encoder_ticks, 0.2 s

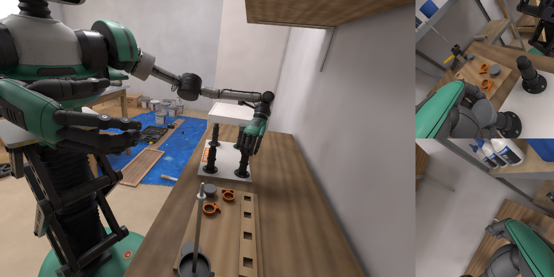R joints 17 16 -4 134 51 -71 94, 459 -52 410, 17 99 -3, 91 -17 -39, 96, tips 15 -12 123, 21 106 124, 4 106 125, -13 107 122, -28 104 102. L joints 49 50 -21 45 85 -101 -102, 479 476 138, 0 0 -100, -10 99 0, 37, tips 15 -20 124, 21 -73 125, 4 -71 125, -13 -67 122, -28 -70 109. Torso joints 317. Base. Camera 748 -215 503, -51 75 -42, 80 59 9
2242,2228,2004,3570,2624,1242,3119,96,15,-12,123,21,106,124,4,106,125,-13,107,122,-28,104,102,2610,2617,1808,2562,3018,899,888,37,15,-20,124,21,-73,125,4,-71,125,-13,-67,122,-28,-70,109,317,0,0,2048

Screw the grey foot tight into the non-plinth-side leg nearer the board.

2242,2228,2004,3572,2624,1241,3120,96,15,-12,123,21,106,124,4,106,125,-13,107,122,-28,104,102,2410,2687,1925,2770,3068,1073,1182,46,15,-16,123,21,-78,125,4,-77,125,-13,-78,122,-28,-80,109,317,0,0,2048
